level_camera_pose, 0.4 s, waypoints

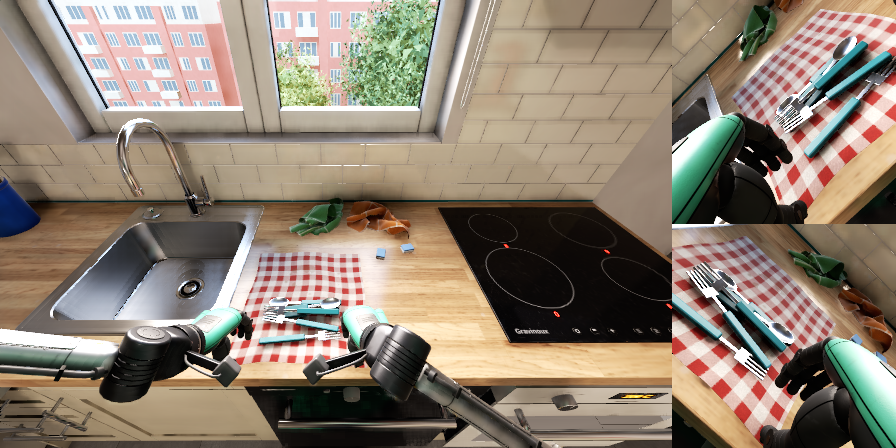R 33 512 238, -5 100 4, -21 -4 98, 40, tips 15 19 124, 21 73 126, 4 74 125, -13 74 122, -27 76 110. L -195 513 234, 4 100 3, -21 3 -98, 39, tips 15 -19 125, 21 -73 126, 4 -74 125, -13 -74 121, -28 -76 109. Base. Head 0 39. Camera 714, 0 64 77, 100 0 0
R508628310495600504479496598040t500500500i500500500m500500500r500500500l500500500 L451628309504600503479503402039t500500500i500500500m500500500r500500500l500500500 B500500500 E500500

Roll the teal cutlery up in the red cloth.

R507633309495600504479496598035t500502500i500500499m500498500 L452633308503600502479503402037t500499500i500501500m500502500l500501500 E501500
